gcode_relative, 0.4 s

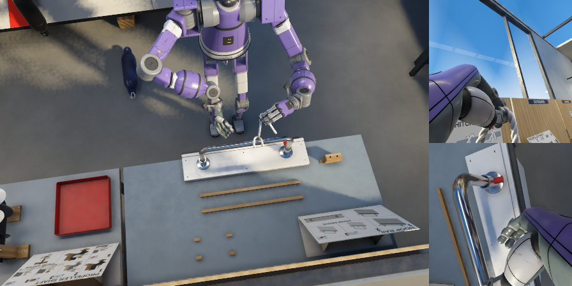R 498 -64 241, 78 55 -30, -8 -38 -92, 62, tips 15 8 125, 21 85 125, 4 85 125, -12 84 122. L 525 77 415, 29 -89 -34, -42 20 -88, 0, tips 15 -47 124, 22 -52 126, 4 -42 123, -12 -47 122. Base. Camera 1114 -164 1689, -37 2 -93, 13 99 -3

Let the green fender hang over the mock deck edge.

T1 G91 G1 X-30.1 Y-22.6 Z4.6 A-1.5 B-1.3 C2.3 S60.7
T1 M100 (middle) 0.6 -1.3 0.8
T2 G91 G1 X2.0 Y24.8 Z29.8 A0.1 B-2.9 C-2.9 S0.0
